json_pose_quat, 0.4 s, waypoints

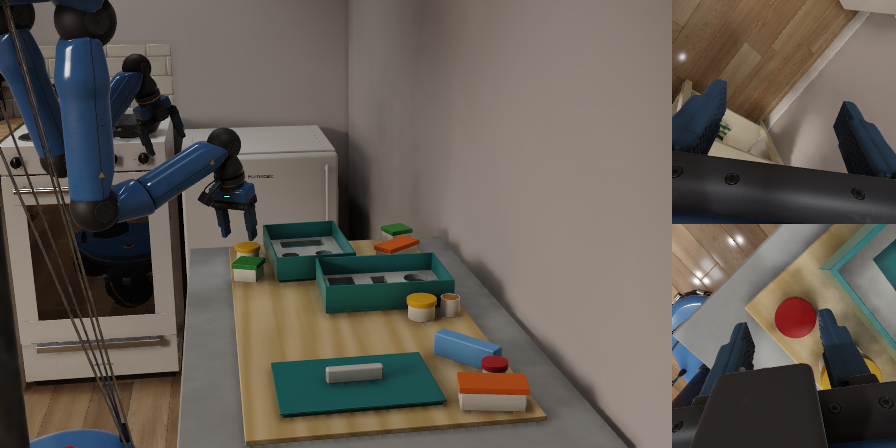R 420 -185 56, 21 12 -97, 49 -87 0, 59. L 496 299 189, 35 7 -93, 93 4 36, 94. Base. Camera -576 -1782 627, 60 75 -28, 78 -63 -1
{"right": {"position": [0.420, -0.185, 0.056], "rotation": [0.031, -0.961, -0.250, -0.117], "gripper": 0.059}, "left": {"position": [0.496, 0.299, 0.189], "rotation": [0.104, 0.677, 0.713, 0.150], "gripper": 0.094}, "base": [0.000, 0.000, 0.000]}

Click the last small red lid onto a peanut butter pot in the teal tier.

{"right": {"position": [0.421, -0.188, 0.053], "rotation": [0.031, -0.960, -0.253, -0.120]}}
